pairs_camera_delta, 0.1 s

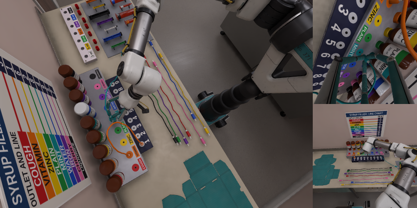R -205 58 677, -61 48 63, -64 18 -75, 9, tips 0 -8 198, 11 6 199, -11 5 199. Base. Camera 784, 7 -26 -96

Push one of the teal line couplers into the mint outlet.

position x=-1 y=+1 z=+6 rotation rx=+1.6 ry=+0.0 rz=-1.4 grip=-9 thumb thumb_x=+0 thumb_y=+5 thumb_z=-2 index index_x=-20 index_y=-7 index_z=-8 middle middle_x=+22 middle_y=-5 middle_z=-8 | base forward=+0 left=+0 turn_left=+0.0
